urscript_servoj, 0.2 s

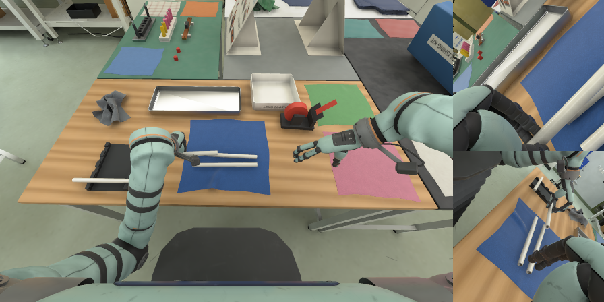R joints 21 84 -16 132 124 -71 -16, 339 -238 952, 0 0 -100, 17 98 0, 81, tips 13 -10 103, 18 89 104, 3 90 105. L joints 17 4 -18 134 43 -139 74, 402 137 888, -1 1 -100, -100 -4 1, 9, tips 13 -27 105, 17 -49 106, 4 -50 105. Torso joints 239. Base. Head 0 52. Camera 133 -1 1349, 51 0 -86, 0 -100 0
servoj([0.3746, 1.4654, -0.2736, 2.3005, 2.1676, -1.2407, -0.2783]) # right
rq_move(0) # right
set_thumb([0.013, -0.010, 0.103]) # right
set_index([0.018, 0.089, 0.104]) # right
set_middle([0.003, 0.090, 0.105]) # right
servoj([0.2994, 0.0633, -0.3217, 2.3469, 0.7520, -2.4265, 1.2866]) # left
rq_move(226) # left
set_thumb([0.013, -0.027, 0.105]) # left
set_index([0.017, -0.049, 0.106]) # left
set_middle([0.004, -0.050, 0.105]) # left
set_torso([0.239])
set_base([0.000, 0.000, 0.0000])
set_head([-0.0005, 0.9000])

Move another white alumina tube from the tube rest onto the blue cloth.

servoj([0.3703, 1.4679, -0.2694, 2.3029, 2.1689, -1.2383, -0.2799]) # right
servoj([0.3345, 0.0210, -0.4655, 2.3034, 0.6978, -2.4703, 1.4239]) # left
rq_move(255) # left
set_thumb([0.016, -0.042, 0.099]) # left
set_index([0.017, -0.037, 0.101]) # left
set_middle([0.004, -0.045, 0.103]) # left
